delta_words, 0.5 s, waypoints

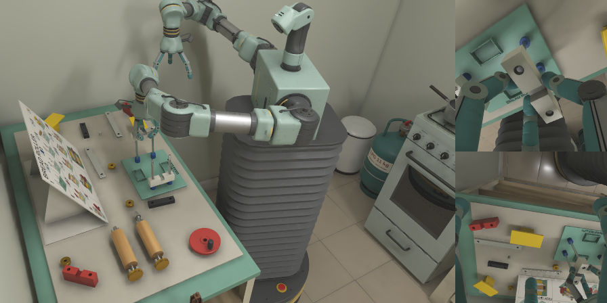R -154 748 1401, 0 100 0, 17 0 -99, 142, tips 0 -82 147, 71 41 147, -71 41 147. L -222 880 1147, -3 100 1, -50 -2 87, 25, tips 0 22 148, 17 -11 147, -16 -10 147. Base. Camera 1847, 6 63 77, 100 -9 0

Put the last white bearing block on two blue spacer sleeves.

R right 0 L down 32 close 15t500483493i493511495m506511495 B500500500
